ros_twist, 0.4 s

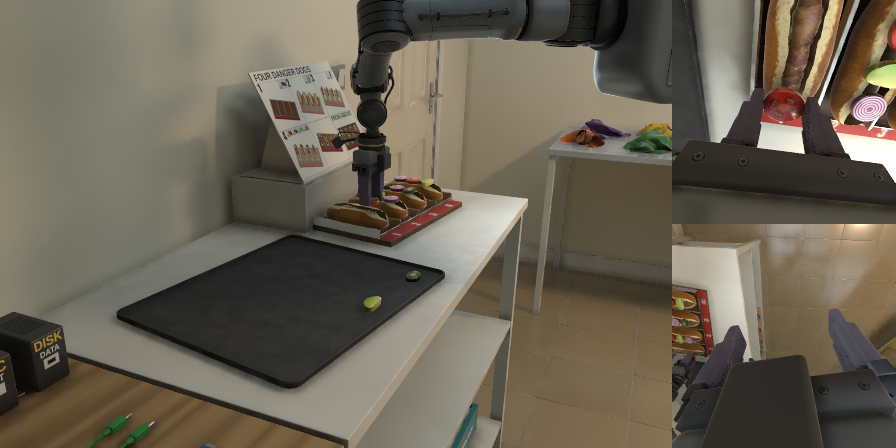R 392 -159 523, 0 0 -100, -50 -87 0, 94. L 362 511 97, 0 -1 -100, 63 -78 0, 43. Base. Camera -1037 1004 529, 91 -26 -32, -28 -96 0

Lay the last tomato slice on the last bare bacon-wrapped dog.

right_twist: {linear: {x: 0.000, y: 0.000, z: 0.000}, angular: {x: 0.00, y: 0.00, z: 0.00}}
right_gripper: {position: 0.094}
left_twist: {linear: {x: 0.015, y: -0.007, z: -0.004}, angular: {x: 0.00, y: 0.00, z: 0.00}}
left_gripper: {position: 0.042}
cmd_vel: {linear: {x: 0.000, y: 0.000}, angular: {z: 0.000}}
